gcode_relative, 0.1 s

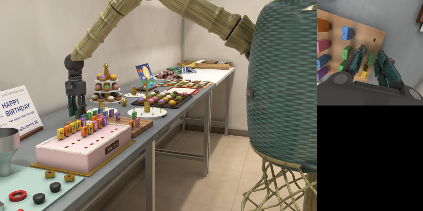R 841 -503 63, 0 0 -100, 90 -44 0, 34. Base. Camera 542 973 447, -5 -97 -23, -100 6 0

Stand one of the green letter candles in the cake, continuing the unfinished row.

G91 G1 X0.6 Y0.3 Z-0.4
